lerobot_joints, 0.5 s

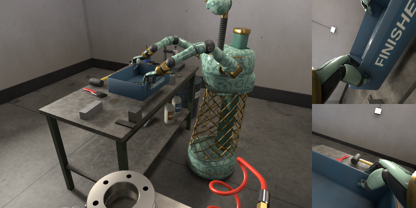R joints 123 44 51 84 67 49 -70, 578 -263 863, 44 30 -85, 66 -75 8, 0, tips 12 33 104, 18 43 106, 5 44 105. L joints 135 -1 8 72 41 -21 -83, 570 86 863, 35 11 -93, -65 75 -15, 0, tips 13 -33 104, 18 -44 105, 4 -44 105. Torso joints 512. Camera 854 1155 1352, -26 -84 -48, -95 30 0
{"right_j1.pos": 122.9, "right_j2.pos": 44.2, "right_j3.pos": 51.2, "right_j4.pos": 83.8, "right_j5.pos": 67.3, "right_j6.pos": 48.7, "right_j7.pos": -69.8, "right_grip.pos": 0, "right_thumb_x.pos": 12.4, "right_thumb_y.pos": 32.6, "right_thumb_z.pos": 104.0, "right_index_x.pos": 18.0, "right_index_y.pos": 43.4, "right_index_z.pos": 105.9, "right_middle_x.pos": 4.9, "right_middle_y.pos": 44.2, "right_middle_z.pos": 105.0, "left_j1.pos": 135.2, "left_j2.pos": -1.3, "left_j3.pos": 7.9, "left_j4.pos": 72.4, "left_j5.pos": 40.8, "left_j6.pos": -20.5, "left_j7.pos": -83.2, "left_grip.pos": 0, "left_thumb_x.pos": 13.0, "left_thumb_y.pos": -32.7, "left_thumb_z.pos": 103.9, "left_index_x.pos": 17.9, "left_index_y.pos": -43.6, "left_index_z.pos": 105.2, "left_middle_x.pos": 3.6, "left_middle_y.pos": -44.1, "left_middle_z.pos": 104.9, "t1.pos": 511.7}

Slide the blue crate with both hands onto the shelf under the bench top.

{"right_j1.pos": 125.1, "right_j2.pos": 44.0, "right_j3.pos": 51.5, "right_j4.pos": 87.1, "right_j5.pos": 67.1, "right_j6.pos": 51.3, "right_j7.pos": -67.8, "right_grip.pos": 0, "right_thumb_x.pos": 19.2, "right_thumb_y.pos": 67.7, "right_thumb_z.pos": 81.9, "right_index_x.pos": 14.8, "right_index_y.pos": 16.0, "right_index_z.pos": 89.6, "right_middle_x.pos": 4.2, "right_middle_y.pos": 30.8, "right_middle_z.pos": 96.9, "left_j1.pos": 138.0, "left_j2.pos": 0.5, "left_j3.pos": 7.5, "left_j4.pos": 75.2, "left_j5.pos": 40.8, "left_j6.pos": -21.1, "left_j7.pos": -84.5, "left_grip.pos": 1, "left_thumb_x.pos": 18.0, "left_thumb_y.pos": -67.2, "left_thumb_z.pos": 81.9, "left_index_x.pos": 15.2, "left_index_y.pos": -20.2, "left_index_z.pos": 90.7, "left_middle_x.pos": 4.3, "left_middle_y.pos": -31.4, "left_middle_z.pos": 97.4, "t1.pos": 512.3}
